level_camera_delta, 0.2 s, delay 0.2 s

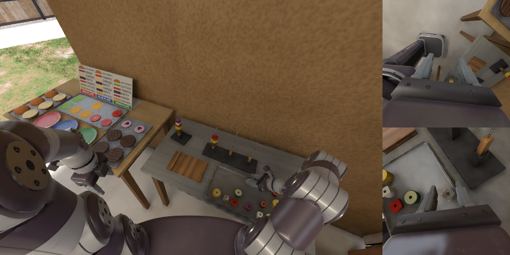R 350 859 386, -46 72 52, 75 -1 67, 46. L -308 525 226, 0 100 0, 10 0 99, 60. Base. Camera 908, 0 73 68, 100 0 0

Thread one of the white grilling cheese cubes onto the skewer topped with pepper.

R501512500500500500500 L500500500 B500500500
